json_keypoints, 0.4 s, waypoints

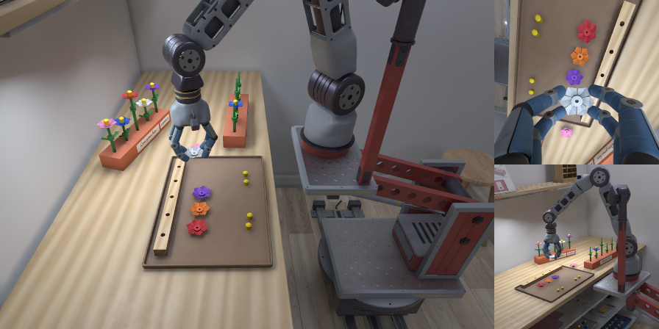R 702 210 158, -1 0 -100, 95 30 -1, 32, tips 18 -23 146, 18 25 146, -18 24 146, -18 -25 147. Base. Camera 576 927 658, -1 -80 -60, -100 1 1
{"arm": {"points": [702.8, 210.4, 278.0, 677.1, 202.6, 158.2, 727.0, 218.4, 157.9], "thumb": [18.3, -23.0, 146.5], "index": [18.4, 25.4, 146.1], "middle": [-18.4, 24.5, 146.0], "ring": [-18.4, -24.7, 146.7]}, "base": [0.0, 0.0, 0.000]}

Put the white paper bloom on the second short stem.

{"arm": {"points": [674.5, 67.4, 319.8, 650.5, 58.1, 199.9, 698.1, 76.1, 199.8], "thumb": [18.3, -22.2, 146.2], "index": [18.4, 25.1, 146.2], "middle": [-18.4, 24.3, 146.2], "ring": [-18.4, -24.3, 146.7]}, "base": [0.0, 0.1, 0.000]}
